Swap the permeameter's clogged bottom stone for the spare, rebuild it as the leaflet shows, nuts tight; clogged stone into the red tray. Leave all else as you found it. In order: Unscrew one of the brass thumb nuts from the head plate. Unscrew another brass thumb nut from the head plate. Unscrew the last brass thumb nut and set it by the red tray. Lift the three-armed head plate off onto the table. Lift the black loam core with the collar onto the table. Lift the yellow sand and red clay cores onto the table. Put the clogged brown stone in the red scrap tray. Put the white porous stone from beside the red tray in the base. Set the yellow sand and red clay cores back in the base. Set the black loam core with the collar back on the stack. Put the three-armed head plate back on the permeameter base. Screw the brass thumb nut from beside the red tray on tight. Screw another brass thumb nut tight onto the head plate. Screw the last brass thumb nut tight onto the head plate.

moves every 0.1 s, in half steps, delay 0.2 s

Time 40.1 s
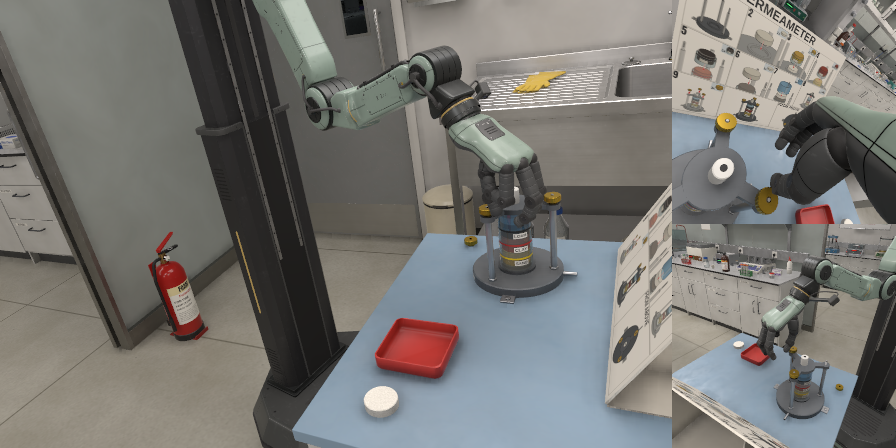C524 R557596457500600500555500417032t519534648i531585650m508586650r486548580e487558547

R472500519t501493501
R462502505t499492501
R462502486t495491501
R467502473t491492501
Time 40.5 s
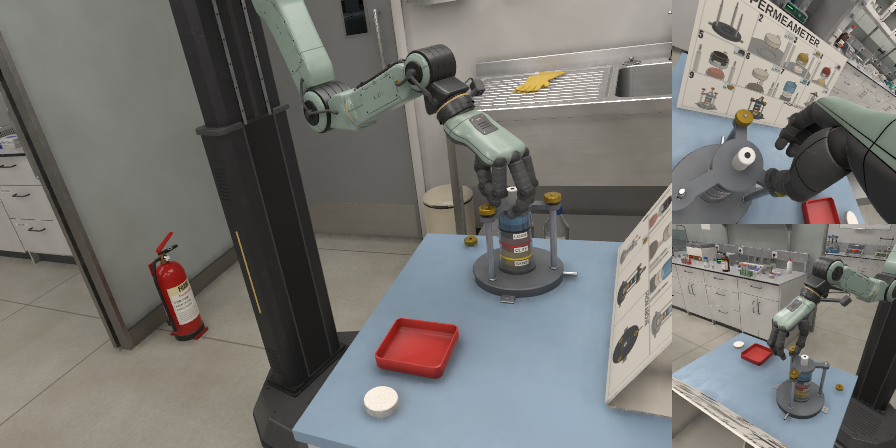C524 R553596462500600500555500417034t528532648i531585650m508586650r486548580e483561552

R483500460t488498500
R507498453t489505499
R530498466t493509499
R541498487t499510499
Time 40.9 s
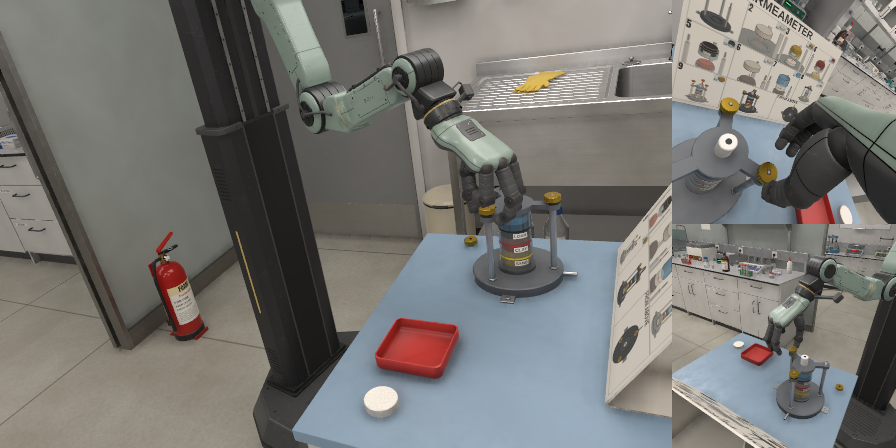C524 R549596456500600501555500417049t516518649i531585650m508586650r486548580e484559548

R538498514t503508499
R529498536t507505500
R512500543t509500501
R492500540t509493502
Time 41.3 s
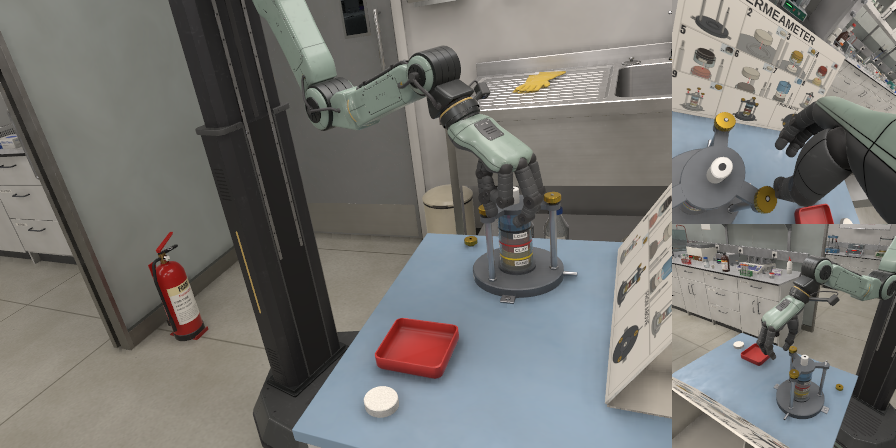C524 R557596458500600500555500417030t514537646i531585650m508586650r486548580e487558547

R473504526t507488502
R462506510t503484503
R459506489t498484503
R465506472t493486502
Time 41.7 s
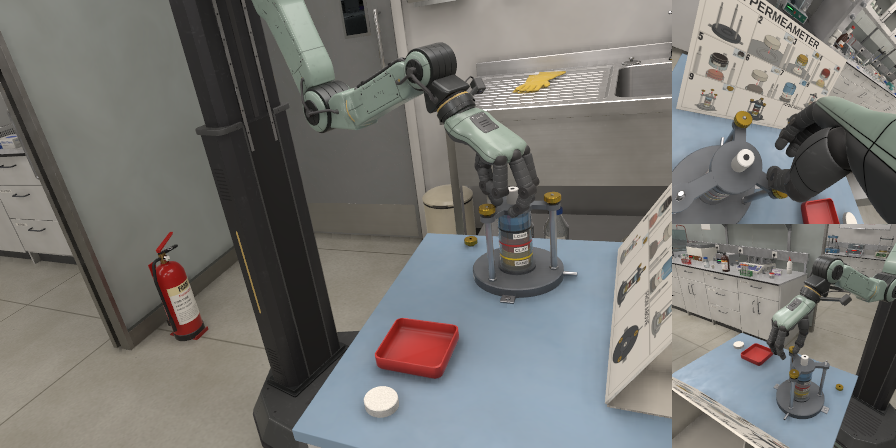C524 R554595462500600500555500417033t528533647i531585650m508586650r486548580e484560552

R483506460t489493501
R508500456t490501500
R528498470t494507499
R540498491t499510499
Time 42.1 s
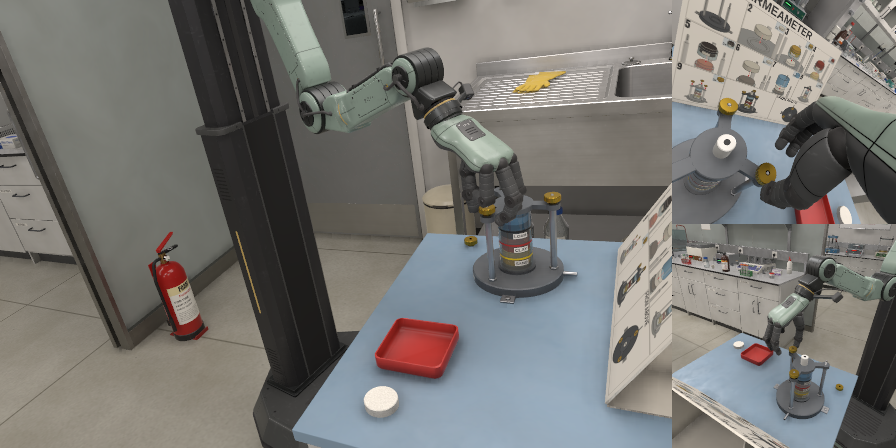C524 R550596456500600501555501417052t517514650i531585650m508586650r486548580e484559548

R540498513t503512499
R532498533t508510500
R516498542t515507501
R503496544t521503502
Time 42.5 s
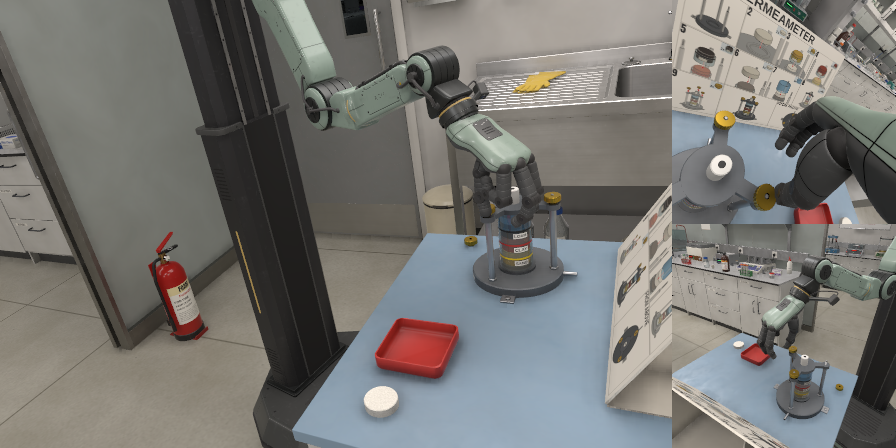C524 R555596456499600500556500417039t502527646i531585650m508586650r486548580e486558547

R492496538
R483496528t524491504
R481496512t525484505
R482502496t528481505
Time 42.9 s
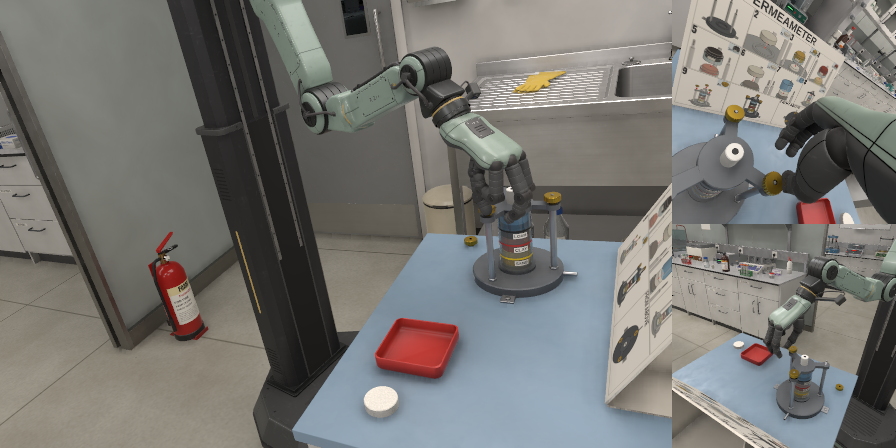C524 R552595459500600499556499417024t506542644i531585650m508586650r486548580e483560551

R497506480t529481503
R516510469t524487501
R531516473
R538516489
